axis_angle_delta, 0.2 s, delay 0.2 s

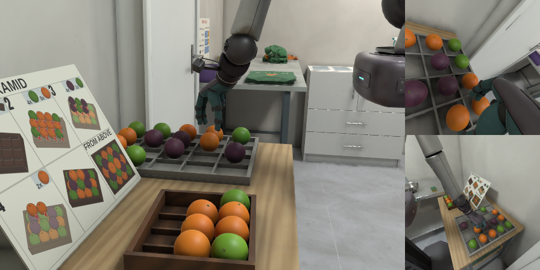R 494 -175 931, 0 0 -100, 65 -76 0, 65, tips 15 7 125, 23 87 126, 6 87 125, -10 40 66, -21 39 60. Base. Camera 306 929 1205, 18 -95 -27, -98 -19 1

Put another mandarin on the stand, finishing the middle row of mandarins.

position: 0.0 0.2 -2.3; gripper: 6.5; thumb: 0.0 0.0 0.0; index: 0.0 0.0 0.0; middle: 0.0 0.0 0.0; ring: 0.0 0.0 -0.1; little: 0.0 0.0 0.0
base: 0.0 0.0 0.0
